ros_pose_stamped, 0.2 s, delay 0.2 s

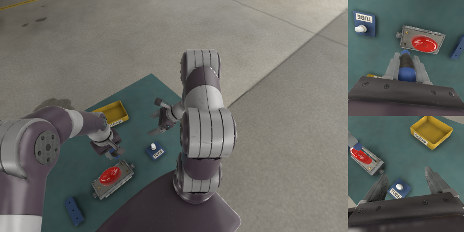R 385 -257 179, 51 52 -68, 72 -69 1, 85. L 373 -49 190, -1 2 -100, -1 100 2, 30. Base. Camera -4 -50 857, 43 -38 -82, -66 -75 0
right_pose: {position: {x: 0.3846, y: -0.2568, z: 0.1787}, orientation: {x: -0.843, y: -0.360, z: -0.369, w: 0.152}}
right_gripper: {position: 0.0852}
left_pose: {position: {x: 0.3733, y: -0.0492, z: 0.1901}, orientation: {x: 0.007, y: -1.000, z: -0.010, w: 0.007}}
left_gripper: {position: 0.0300}
base: {forward: 0.0000, left: 0.0000, turn_left: 0.000}

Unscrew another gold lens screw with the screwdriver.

right_pose: {position: {x: 0.3846, y: -0.2567, z: 0.1787}, orientation: {x: -0.843, y: -0.360, z: -0.369, w: 0.152}}
left_pose: {position: {x: 0.3733, y: -0.0506, z: 0.1893}, orientation: {x: 0.456, y: -0.890, z: -0.004, w: 0.013}}
left_gripper: {position: 0.0209}
base: {forward: -0.0001, left: 0.0001, turn_left: 0.000}
